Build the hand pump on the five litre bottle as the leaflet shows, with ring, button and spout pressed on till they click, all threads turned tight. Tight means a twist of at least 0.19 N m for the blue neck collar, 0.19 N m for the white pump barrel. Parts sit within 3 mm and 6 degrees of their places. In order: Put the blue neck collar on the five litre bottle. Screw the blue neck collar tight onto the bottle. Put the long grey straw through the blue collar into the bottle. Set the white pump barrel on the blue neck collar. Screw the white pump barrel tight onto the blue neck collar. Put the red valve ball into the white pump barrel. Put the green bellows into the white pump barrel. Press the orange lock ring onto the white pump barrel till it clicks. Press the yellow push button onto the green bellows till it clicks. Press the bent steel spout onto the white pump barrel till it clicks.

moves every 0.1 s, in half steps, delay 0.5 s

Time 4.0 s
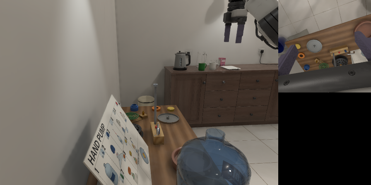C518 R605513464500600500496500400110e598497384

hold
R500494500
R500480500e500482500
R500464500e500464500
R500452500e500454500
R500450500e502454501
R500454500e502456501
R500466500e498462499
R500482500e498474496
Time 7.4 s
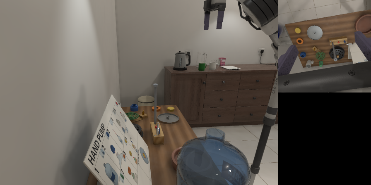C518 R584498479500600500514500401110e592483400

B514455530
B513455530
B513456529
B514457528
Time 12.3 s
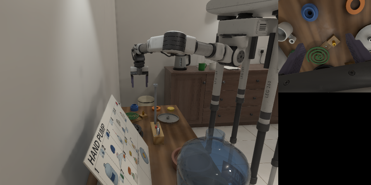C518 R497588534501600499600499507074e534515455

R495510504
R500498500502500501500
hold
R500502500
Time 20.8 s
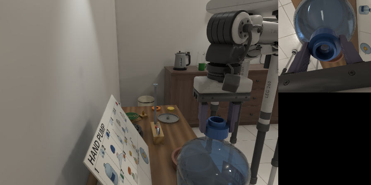C518 R545560349500600500400500502055e619507400

R499504502502604501500
R499504502502606501500
R499504502502606501500
R499504502502608501500
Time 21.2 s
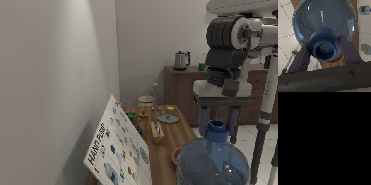C518 R545560349500600500400500505055e619508400

R499502502502608501500
R499502502502606501500
R499502502502606501500
R499502502503606500500
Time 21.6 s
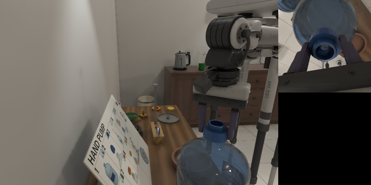C518 R545561349501600500430501571055e619510400

R499502502503606500500
R500502503504606501500
R500502503503606500500
R500502503503606500500
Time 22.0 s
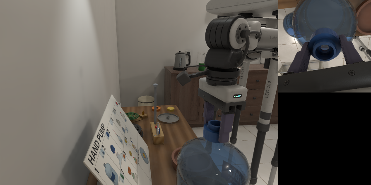C518 R545561349500600499500501600055e620512399

R500502503504606498500
R500502503504606498500
R500502503504606498500
R502502501501606498500
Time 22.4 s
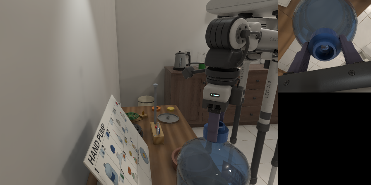C518 R545561349500600499563501578055e620513399

R502502501501606498500
R502502501501598498510
R502502501501562498500
R502502501501524498500
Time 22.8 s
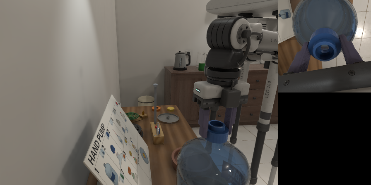C518 R545561349499600499599501511055e621514399

hold
R500500500500492500500
R500498500498454499500
R500498500500412497500
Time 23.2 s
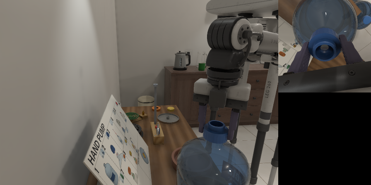C518 R545561349499600500580500440055e621516399

R497500500501390498500
R497500500500386500500
R500500500498388499500
R500498500498388499500
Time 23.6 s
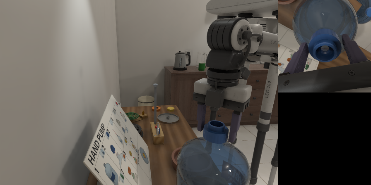C518 R545561349500600500577500436065e621516399

R498500499500386500500
R498500499500386500500
R500500500498388499500
R500500500498388499500
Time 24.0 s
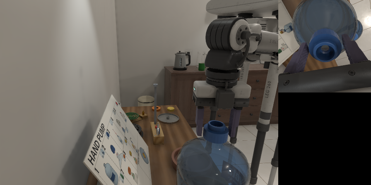C518 R545561349500600500600500499065e620515399

R500500497500388500500e500502500
R500500497500386500500
R501500498498386499500
R500500500498388499500
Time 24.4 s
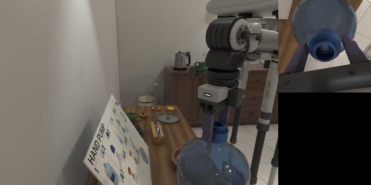C518 R545561349500600500560500580065e620512399

R500500500500388500500
R501500498500388500500
R501500498498386499500
R501500498498386499500
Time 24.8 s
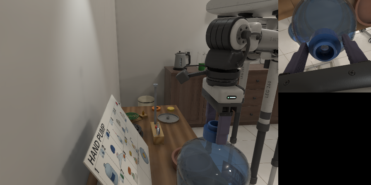C518 R545561349500600500482500598065e620512399

R500500500500388500500
R502500501500388500500
R502500501500388500500
R502500501500388500500
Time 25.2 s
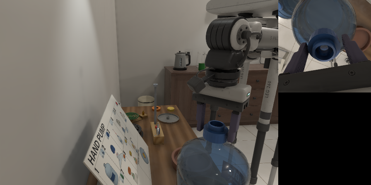C518 R545561349500600500415500553065e620510400

R500500500500386497500
R500498500500394497500
R500500500500434500500
R500500500500476500500
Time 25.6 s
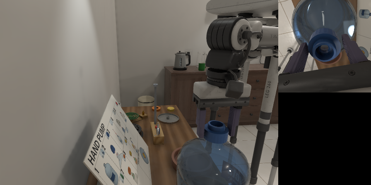C518 R545561349500600500404500474065e620507400

R500500500500496500500
hold
R500500500500500500484
hold
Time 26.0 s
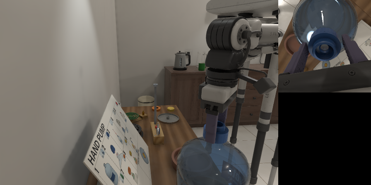C518 R545561349501600500449500414065e619505401

hold
hold
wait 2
R500500500500508500500
R500500500500546500492
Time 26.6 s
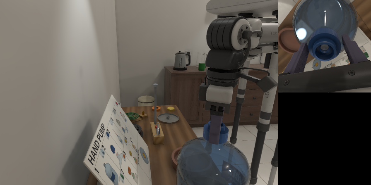C518 R545561349500600500453500411065e619505401

R500500500500588500500
R500500500502608501500
R500500500502612501500
R500500500502614501500
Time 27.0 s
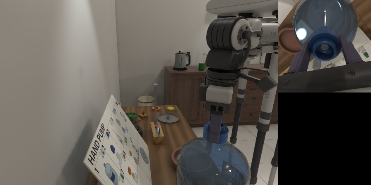C518 R545561349500600500453500412054e619505401

R498500499502614501500
R498500499502612501500
R497500500502612501500
R497500500502614501500
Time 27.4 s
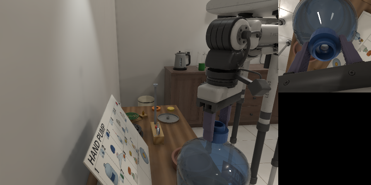C518 R545561349501600500415501447054e619506401

R497500500503608502500
R497500500503582502500
R497500500503554502500
R497500500503540502500
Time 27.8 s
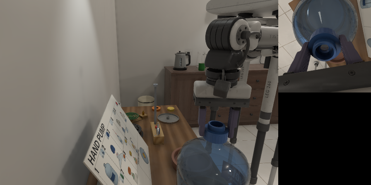C518 R545561349501600500407501537054e619509400

R497500500503538502500
R499500502503538502500
R499500502503542502500
R499500502504568501500
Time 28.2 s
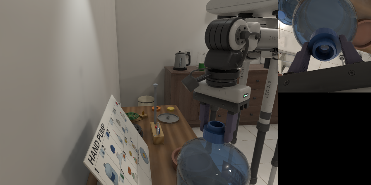C518 R545561349501600499451501587054e620511400

R499500502504596501500
R498500503504610501500
R498500503504612501500
R500500503504614498500
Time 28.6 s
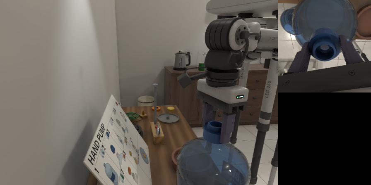C518 R545561349500600499478501597054e620511399

R500500503504608498500
R500500503504582498500
R500500503502554497500
R500500503501542498500
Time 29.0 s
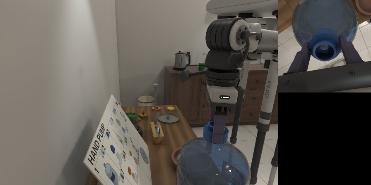C518 R545561349500600499545501589054e621513399

R500500503501538498500
R500500503501536498500
R500500503501542498500
R500500503501568498500
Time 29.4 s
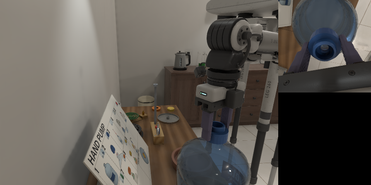C518 R545561349499600499589501545054e621514399

R500500503501596498500
R502500501501610498500
R502500501501606498511
R502500501501568498500
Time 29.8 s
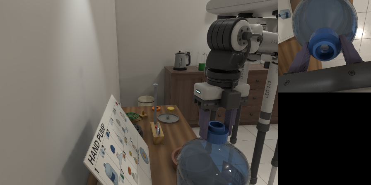C518 R545561349499600500599501514054e621515399

hold
hold
hold
R500500500500500500500
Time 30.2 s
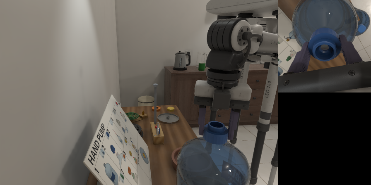C518 R545562349499600500590501456054e621516399

R500500500500492500500
R500500500500454500500
R500500500498412499500
R500500500498392499500
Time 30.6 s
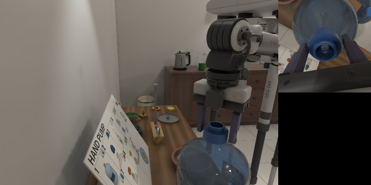C518 R545562349500600500573500432065e620516399

R499500502500388500500
R499500502500386500500
R498500499500386500500
R498500499500388500500
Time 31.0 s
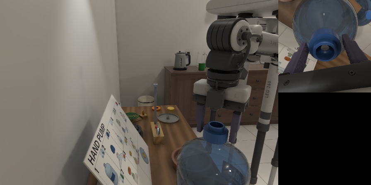C518 R545562349500600500586500450065e620515399

R498500499500388497500
R500500500500386497500
R500500500500386500500
R501500498499388502500
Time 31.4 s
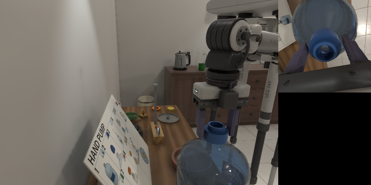C518 R545562349500600500598500519065e620514399

R500500497498388499500e502502501
R500500497498388499500
R498500499500386500500
R500500500500386500500
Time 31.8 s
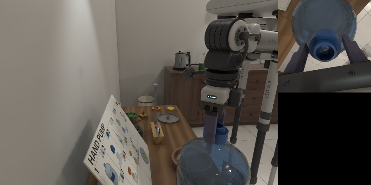C518 R545562349501600500542500591065e620512399

R503500500500388500500
R503500500498388499500
R501500498498386499500
R500500500500386500500
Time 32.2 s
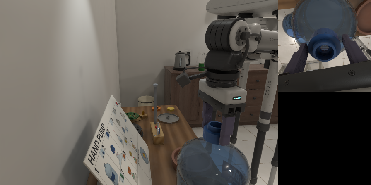C518 R545562349500600500472500596065e620512399

R500500500500388500500
R502500501500388500500
R500498500498388499500
R502500501501386498500
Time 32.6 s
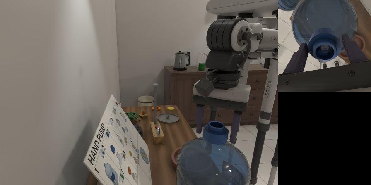C518 R545562349500600500406500534065e620510400

R502500501501394498500
R500500500500434500500
R500500500500476500500
R500500500500496500500
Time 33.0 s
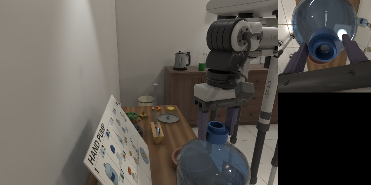C518 R545562349500600500407500463065e620508400

hold
R500500500500500500484
hold
R500500500
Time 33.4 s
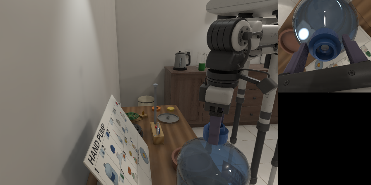C518 R545562349500600500453500412065e620506401

hold
hold
hold
R500500500500508500500
R500500500500546500490
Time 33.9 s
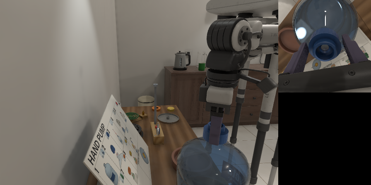C518 R545562349500600500454500411058e620506401

R500500500500588500500
R500500500500608500500
R500500500502612501500
R500500500502614501500
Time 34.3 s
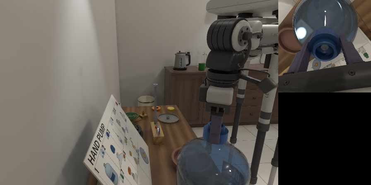C518 R545562349500600500454500411055e620506401

R499500502502614501500
R499500502502612501500
R499500502502612501500
R499500502502614501500
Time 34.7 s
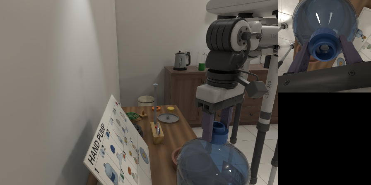C518 R545562349501600500410500456055e620507400

R499500502503608502500
R499500502503582502500
R499500502502554501500
R499500502503540500500
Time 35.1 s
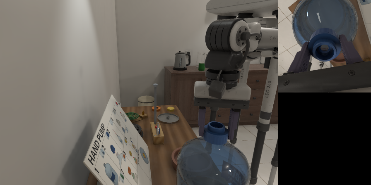C518 R545562349501600499407501536055e620510400

R499500502503538500500
R499500502503538502500
R499500502503542502500
R499500502504568501500
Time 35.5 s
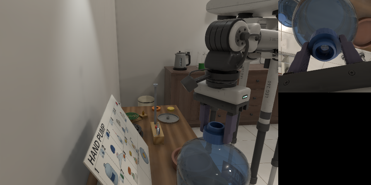C518 R545562349500600499454501589055e620511399

R499500502504596501500
R499500502504610501500
R500500503504612501500
R500500503504612501500
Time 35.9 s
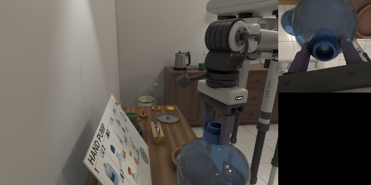C518 R545562349501600499477501597055e620512399

R500500503506614499500
R500500503504614498500
R500500503504612498500
R502500501502612497500
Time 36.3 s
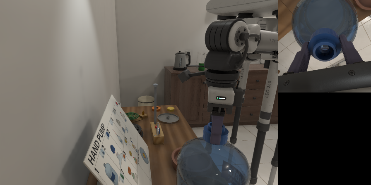C518 R545562349500600498554501584055e621514399

R502502501501614498500
R502502501501614498500
R502502501501606498510
R502500501501568498500
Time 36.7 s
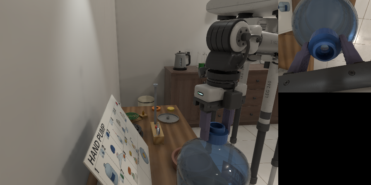C518 R545562349499600499598501518055e621515399

hold
hold
hold
hold
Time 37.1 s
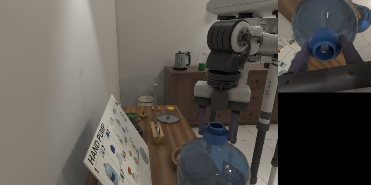C518 R545562349499600500585501448055e621516399

R500500500500492500500
R500500500498456499500
R500500500498414499500
R497500500500394500500
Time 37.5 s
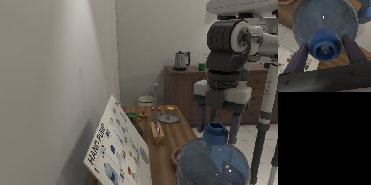C518 R545562349500600500573500432065e621516399

R497500500500390500500
R500500500500390500500
R500500500500390500500
R500500500501390498500
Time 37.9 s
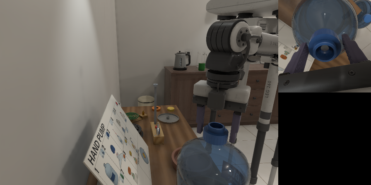C518 R545562349500600500591500458065e621516399

R498500499501390498500
R498500499498388499500
R500500497498388499500
R501500498498390499500
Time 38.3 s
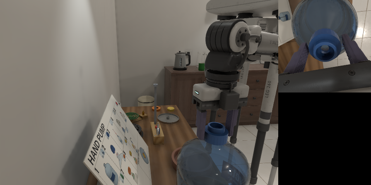C518 R545562349500600500593500537065e621515399

R500500500500390500500e500500500
R500500500500390500500
R501500498500390500500
R501500498498390499500
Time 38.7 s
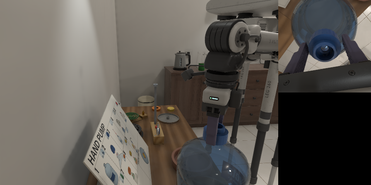C518 R545562349500600500537500593065e620513399

R501500498498390499500
R500500500498390499500
R500500500500388500500
R500500500500388500500
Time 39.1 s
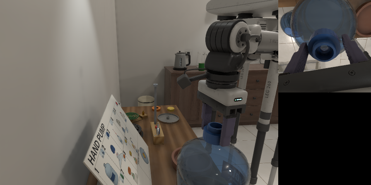C518 R545562349500600500458500591065e620512399

R503500500500390500500
R503500500498390499500
R500500500498390499500
R499500502500390500500
